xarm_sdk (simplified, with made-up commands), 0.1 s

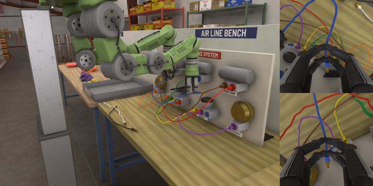R 589 -46 1029, 0 0 -100, 51 86 0, 0, tips 19 -10 145, 18 5 144, -18 8 144, -18 -7 144. L 551 119 1084, -2 -1 -100, -39 92 0, 0, tips 18 4 147, 18 -7 148, -18 -7 149, -18 9 148. Base. Camera -137 -919 1360, 42 86 -28, 89 -44 -4
right.set_servo_cartesian([588.9, -45.8, 1029.2, -179.9, 0.2, 149.6])
right.set_gripper_position(0)
right.move_thumb(18.6, -9.6, 145.1)
right.move_index(18.4, 5.1, 144.1)
right.move_middle(-18.4, 7.7, 144.3)
right.move_ring(-18.4, -7.4, 144.1)
left.set_servo_cartesian([551.4, 118.8, 1084.3, -179.9, -1.5, -156.8])
left.set_gripper_position(0)
left.move_thumb(18.5, 3.8, 146.9)
left.move_index(18.4, -7.5, 148.2)
left.move_middle(-18.4, -7.5, 148.6)
left.move_ring(-18.4, 8.9, 148.5)
base.move(0.0, 0.0, 0.0)

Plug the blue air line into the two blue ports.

right.set_servo_cartesian([598.2, -47.9, 1000.9, -180.2, 0.2, 163.6])
right.move_thumb(18.5, 4.3, 138.1)
right.move_index(18.4, -12.1, 134.8)
right.move_middle(-18.4, -11.1, 134.3)
right.move_ring(-18.4, 11.5, 134.1)
left.set_servo_cartesian([566.4, 115.1, 1096.1, -179.9, -1.8, -168.3])
left.move_thumb(18.4, -15.1, 136.3)
left.move_index(18.4, 21.4, 130.8)
left.move_middle(-18.4, 23.9, 130.7)
left.move_ring(-18.4, -22.7, 130.5)
base.move(0.2, 0.0, 0.0)
